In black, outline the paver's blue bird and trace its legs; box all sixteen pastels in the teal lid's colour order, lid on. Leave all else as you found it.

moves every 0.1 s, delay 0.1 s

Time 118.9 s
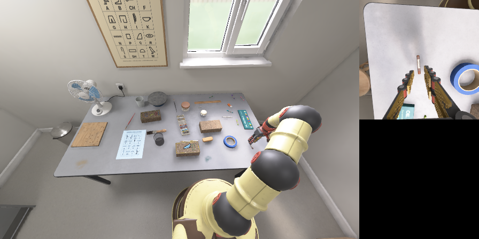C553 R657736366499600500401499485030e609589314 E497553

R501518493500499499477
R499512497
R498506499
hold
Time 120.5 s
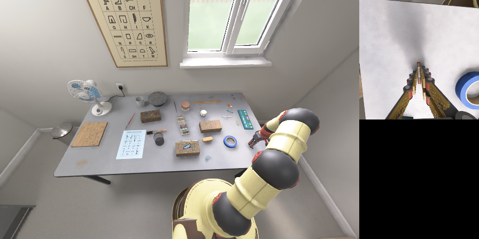C553 R657744363500600500401500484010e612593314 E497553

R488479504500502500497
R474472510500504500497
R459470516500507500497
R447474523500511500497
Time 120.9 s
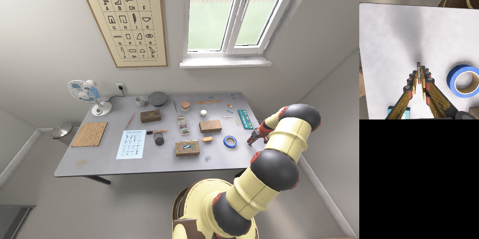C553 R650736366500600500401500488010e607588314 E497553

R441480526500513500500
R438484527500515501500
R438485526500517501500
R438485526500518501500
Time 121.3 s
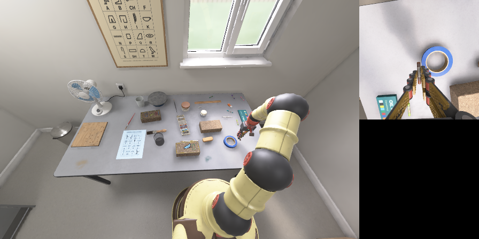C553 R624727378501600500401501511010e589578319 E497553

R438485526500519501500
R437487526500520501500
R436491527500521501500
R436495528500521501500
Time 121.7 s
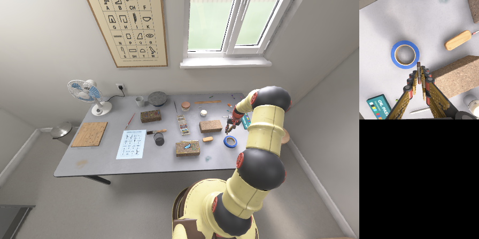C553 R598722390501600500407501538010e575575324 E497553

R436498527500521501500
R437498527501522501500
R437498528501522501500
R437499527501521501500
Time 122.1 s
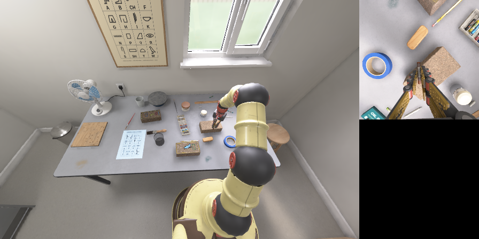C553 R576722399501600500421501561010e565576328 E497553

R436499527500521501500
R436499527500521501500
R437500528501520501500
R438504527501519501500
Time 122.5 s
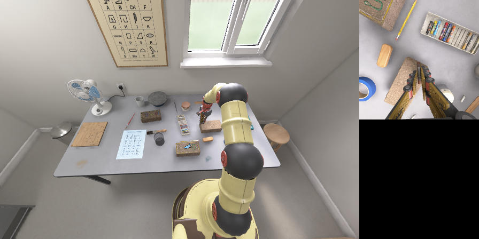C553 R550722411501600499443501582010e551580334 E497553

R439508527501517501500
R441514526500516501500
R445518524501514501500
R452518521501511501500
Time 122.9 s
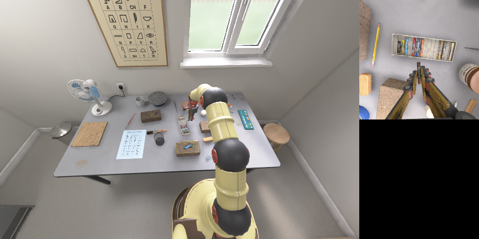C553 R522728423501600499466501594010e534593342 E497553

R461514517501509501500
R469511513501506501500
R477507510501504501500
R486504506501503501500
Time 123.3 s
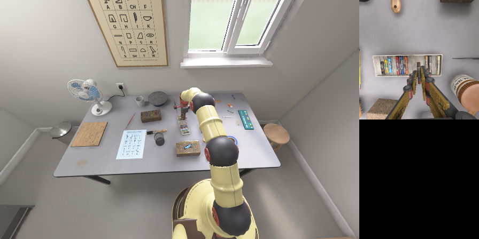C553 R508733429501600499475501597010e527603345 E497553

R493501503
hold
hold
R501498499500500500497
R501499499500500500497
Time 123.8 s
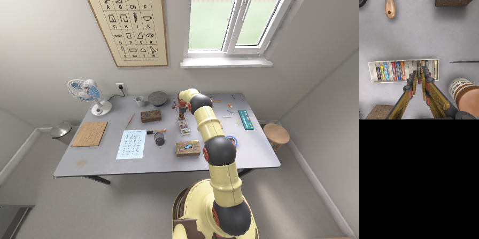C553 R506734430500600500477500597010e526604346 E497553

R501499499500500500497
R501498499
R501497499500500500497
R501497499500500500497
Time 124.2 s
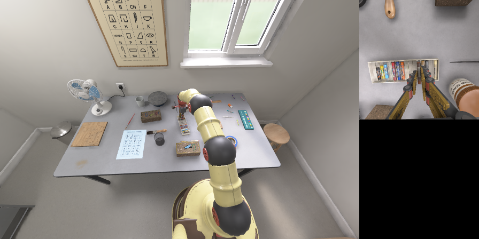C553 R506734430500600500477500597010e526604346 E497553

R501498499500500500497
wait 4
R501498499500500500497
R502498499500500500497
R503498499501500500497
hold
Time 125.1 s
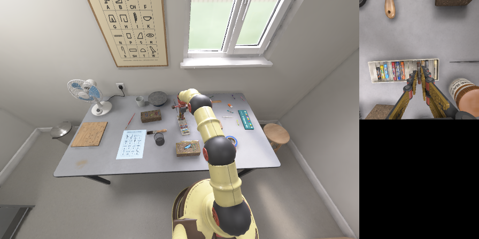C553 R506734430500600500477500597010e526604346 E497553

hold
hold
R501505499
R502512499
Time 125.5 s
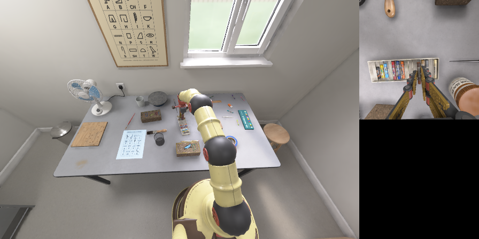C553 R507734431500600501477499597010e526604346 E497553

R502514499
R501510500500500501510
R501504499500500500505
R501500498500500500500
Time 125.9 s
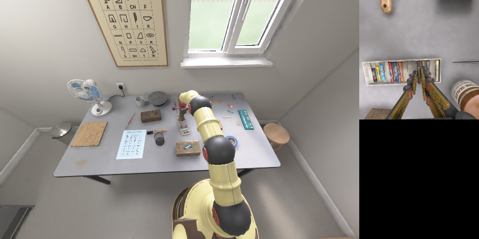C553 R507740431500600500477500597010e526608347 E497553

hold
hold
hold
hold
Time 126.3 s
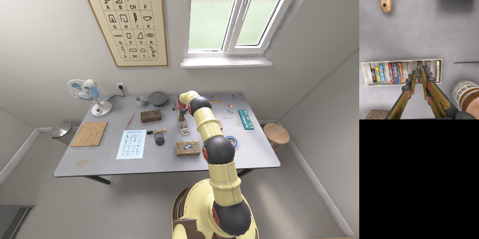C553 R507740430500600500477500597015e526609347 E497553

hold
R505490498
R511482496500498500515
R526474493500490500500
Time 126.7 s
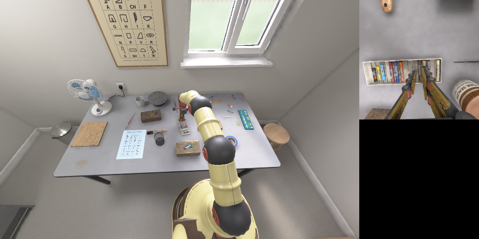C553 R509737430500600500476500597015e528605346 E497553

R540472487500480500500
R549473485500472501500
R549477485500466500500
R547481486499464500500
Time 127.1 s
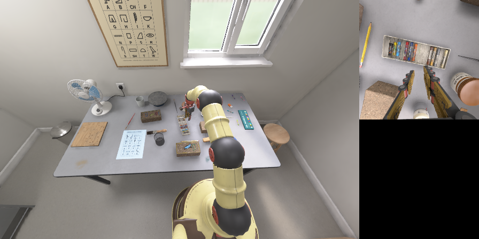C553 R524728426499600501449499586030e534595343 E497553

R545483487499464500500
R545487487500464500500
R546491486500464499500
R545494485500467499500
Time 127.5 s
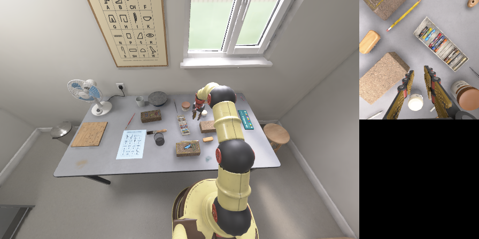C553 R545722420499600500410499543030e547586338 E497553

R543495487500472500500
R539497489500478500500
R533498490500483499500
R523498492500489499500
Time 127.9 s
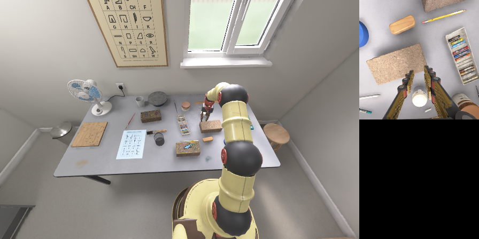C553 R560722415499600500401499510030e555583336 E497553

R514498494500494499500
hold
hold
R500498499
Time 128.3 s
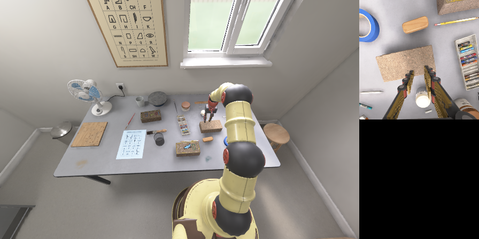C553 R564721414500600500400500505030e557582335 E497553

hold
hold
B501494500
B503485500
B505474500
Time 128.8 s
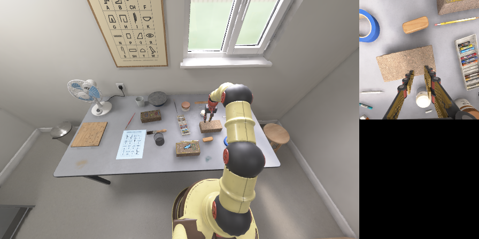C553 R565721414501600500400501505030e559582336 E497553

B508463500
B510453500
B511446500
B512439500
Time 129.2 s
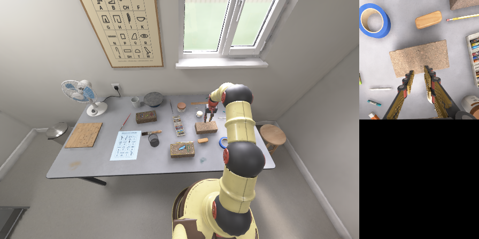C553 R565721414500600500400500505030e561583336 E497553

B513434499
R500498499 B514432499
B514431500
B514432500
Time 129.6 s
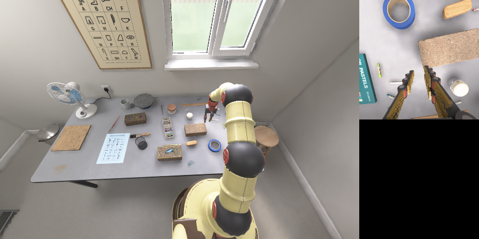C553 R564721414500600500400500505030e560582336 E497553

B513435500
B512440499
B510447499
B509455500
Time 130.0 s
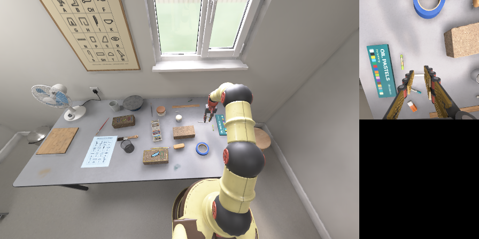C553 R564722414500600500400500505030e556582335 E497553

B507465500
B505476500
B502487500
hold
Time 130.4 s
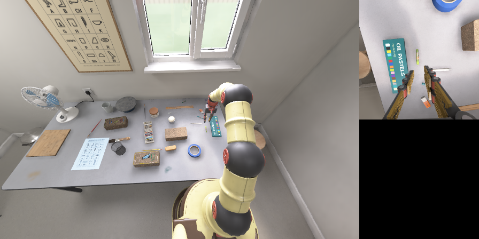C553 R563722414500600500400500505030e555582335 E497553

hold
hold
hold
R501499499
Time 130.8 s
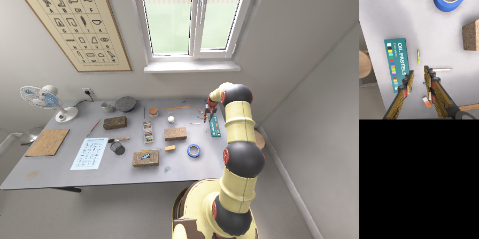C553 R564721414500600500400500505030e557582335 E497553

hold
hold
hold
hold
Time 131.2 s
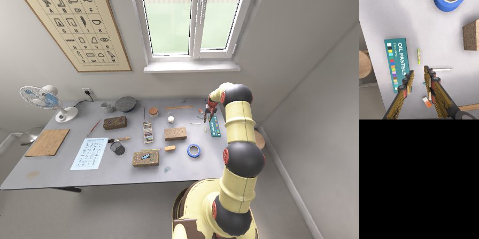C553 R564721414500600500400500505030e557582335 E497553

hold
R500506495
R500515490
R499528483
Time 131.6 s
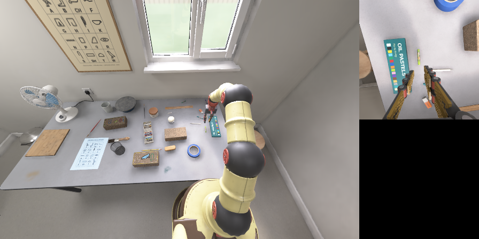C553 R564725412500600500400500505030e557583335 E497553

R499535479
R499538479
R499532485500500500478
R500522493
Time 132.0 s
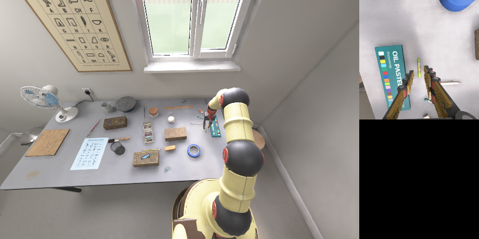C553 R563739405500600500400500505030e557590338 E497553

R500514497
R500506499
hold
hold
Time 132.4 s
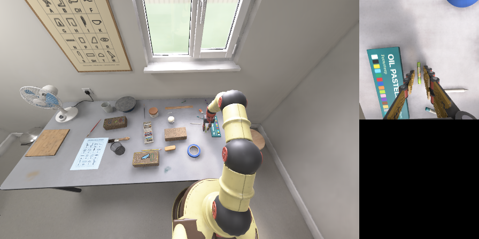C553 R563744405500600500400500505019e557592339 E497553

hold
hold
R500498499500500500496
hold
R500498499500500500504
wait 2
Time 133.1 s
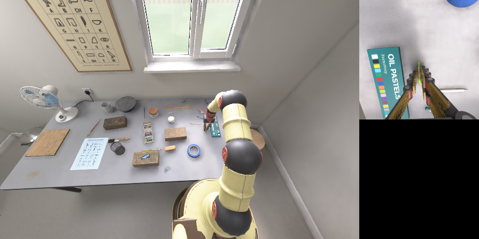C553 R563744405500600500400500505010e557592339 E497553

R498492499
R492484499
R478473498500503500500
R464468497500506500500
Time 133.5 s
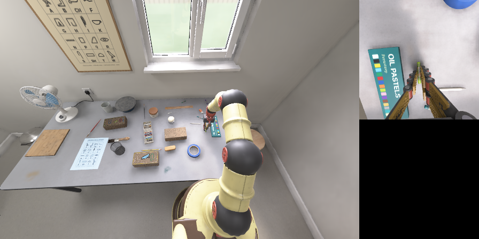C553 R562741404500600500400500505010e556590338 E497553

R449468497500510500500
R440472497499513500500
R435475497499516501500
R434477497500518501500
